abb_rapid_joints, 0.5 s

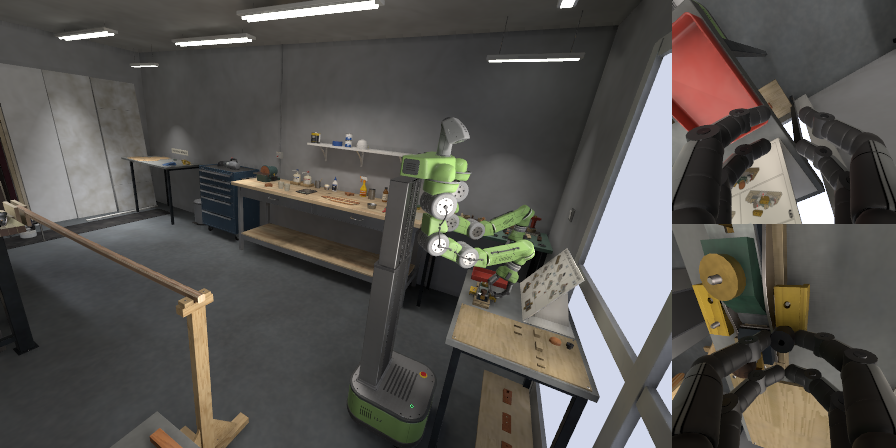R joints -40 4 52 45 109 165 145, 382 76 51, -27 -14 -95, 96 -1 -27, 18, tips 18 -18 148, 18 17 146, -18 8 144, -18 -7 143. L joints 38 -1 64 53 112 157 -49, 441 476 135, 0 0 -100, 54 84 -1, 26, tips 18 21 146, 18 -21 147, -18 -21 147, -18 21 147. Torso joints 798. Base. Camera 278 -1433 766, -44 84 -32, 87 49 8
T_ROB_R: MoveAbsJ [-39.8,4.3,52.3,44.6,109.1,165.0,145.3], vmax, fine, tool0;
T_ROB_R: g_MoveTo 18.1;
T_ROB_R: Set_thumb [18.3,-17.6,147.6];
T_ROB_R: Set_index [18.4,16.5,145.9];
T_ROB_R: Set_middle [-18.4,7.8,143.7];
T_ROB_R: Set_ring [-18.4,-7.1,143.2];
T_ROB_L: MoveAbsJ [37.6,-0.8,63.8,53.0,112.0,157.3,-48.7], vmax, fine, tool0;
T_ROB_L: g_MoveTo 25.6;
T_ROB_L: Set_thumb [18.4,21.0,146.3];
T_ROB_L: Set_index [18.4,-20.6,146.7];
T_ROB_L: Set_middle [-18.4,-20.6,146.7];
T_ROB_L: Set_ring [-18.4,20.6,146.7];
Set_torso [798.3];
Set_base [0.0,0.0,0.0];

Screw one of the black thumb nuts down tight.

T_ROB_R: MoveAbsJ [-39.8,4.5,52.1,44.4,109.1,165.0,145.2], vmax, fine, tool0;
T_ROB_R: g_MoveTo 25.9;
T_ROB_R: Set_thumb [18.3,-22.6,147.4];
T_ROB_R: Set_index [18.4,21.5,146.1];
T_ROB_R: Set_middle [-18.4,13.9,144.2];
T_ROB_R: Set_ring [-18.4,-13.1,143.6];
T_ROB_L: g_MoveTo 25.5;
T_ROB_L: Set_thumb [18.4,21.1,146.3];
T_ROB_L: Set_index [18.4,-21.0,146.8];
T_ROB_L: Set_middle [-18.4,-21.0,146.8];
T_ROB_L: Set_ring [-18.4,20.9,146.8];
Set_base [-0.1,0.0,0.0];
